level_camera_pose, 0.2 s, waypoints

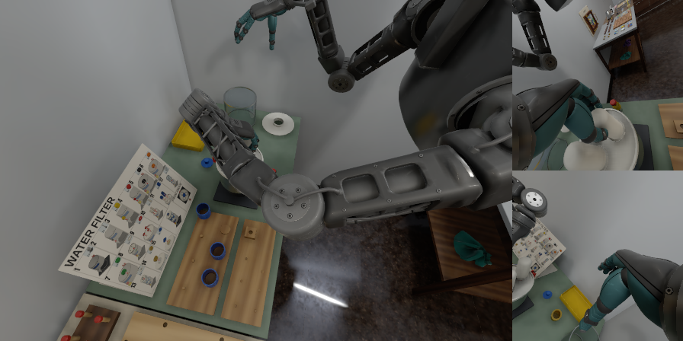R 11 385 774, -25 97 -4, -95 -25 -16, 96, tips 15 -12 123, 21 106 124, 4 106 125, -13 107 122. L -24 581 474, 1 100 1, -94 1 -34, 38, tips 15 -20 124, 24 -73 125, 6 -73 125, -10 -43 55. Base. Camera 1638, 3 82 57, 100 -3 0
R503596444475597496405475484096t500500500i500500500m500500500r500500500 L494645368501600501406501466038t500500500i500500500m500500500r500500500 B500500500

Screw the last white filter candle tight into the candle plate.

L494645369501600500410501456040t500502500i500498500m500498500
